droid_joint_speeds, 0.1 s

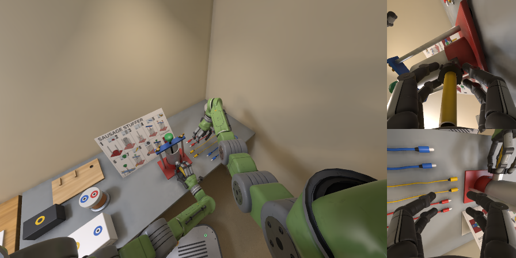R joints 4 40 19 36 150 133 13, 620 -160 141, -15 32 -93, -42 83 36, 59, tips 18 -38 147, 18 37 147, -18 38 147, -18 -38 147. L joints -61 -1 32 25 55 106 -117, 474 1 75, 90 44 0, -20 42 -89, 43, tips 19 28 145, 18 -32 146, -18 -27 145, -18 32 146. Torso joints 843. Base. Camera 111 -16 828, 65 -12 -75, -18 -98 0

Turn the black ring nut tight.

[0.00, 0.00, 0.00, 0.00, 0.00, 0.00, 0.00, 0.53, 0.000, 0.000, 0.000, 0.000, 0.000, 0.000, 0.000, 0.000, 0.000, 0.000, 0.000, 0.000, -0.01, 0.01, -0.01, -0.01, 0.00, 0.01, 0.00, 0.58, 0.000, 0.000, 0.000, 0.000, 0.000, 0.000, 0.000, -0.011, 0.001, 0.000, 0.000, 0.000, 0.000, 0.000, 0.000, 0.00]
